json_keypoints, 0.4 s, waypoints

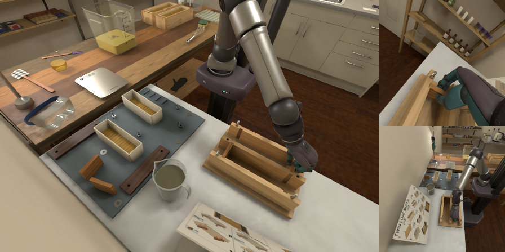R 365 478 78, -4 3 -100, -1 100 3, 7, tips 14 35 124, 24 57 126, 7 58 125, -10 43 56, -22 42 51. Base. Camera 848 344 625, -55 -35 -76, -59 81 5
{"arm": {"points": [370.2, 474.1, 197.7, 365.5, 464.6, 77.4, 365.3, 491.7, 78.4], "thumb": [14.4, 35.3, 124.3], "index": [23.5, 56.9, 126.0], "middle": [6.8, 57.9, 124.6], "ring": [-10.3, 42.9, 56.1], "little": [-22.0, 41.5, 51.0]}, "base": [0.0, 0.0, 0.000]}

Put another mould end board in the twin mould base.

{"arm": {"points": [370.2, 473.8, 196.7, 365.7, 460.5, 76.3, 365.5, 495.2, 77.5], "thumb": [14.6, 30.4, 124.5], "index": [23.5, 61.4, 126.1], "middle": [6.6, 62.4, 124.8], "ring": [-10.7, 42.4, 56.0], "little": [-21.5, 41.5, 50.9]}}
